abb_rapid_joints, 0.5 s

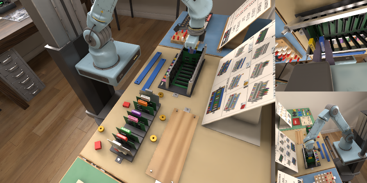R joints 0 30 19 108 -27 50 15, 526 118 101, 1 1 -100, -1 -100 -1, 8. Torso joints 459. Base. Camera 629 -546 567, -37 53 -76, 88 46 -11
MoveAbsJ [0.2,30.5,19.4,108.2,-27.2,50.0,14.5], vmax, fine, tool0;
g_MoveTo 8.5;
Set_torso [459.4];
Set_base [0.0,0.0,0.0];

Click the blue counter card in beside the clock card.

MoveAbsJ [0.4,30.3,19.5,108.2,-27.0,50.2,14.2], vmax, fine, tool0;
g_MoveTo 23.5;
